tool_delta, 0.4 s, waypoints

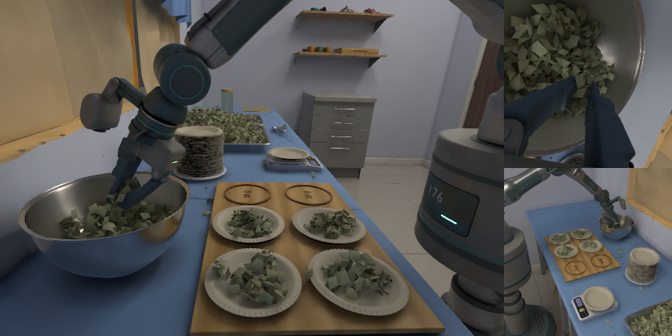R -233 225 460, -51 86 4, -81 -49 33, 11. Base. Camera 342, 1 33 94, 100 -3 0

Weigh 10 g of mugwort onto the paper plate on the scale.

R517520484484518477499 B500500500
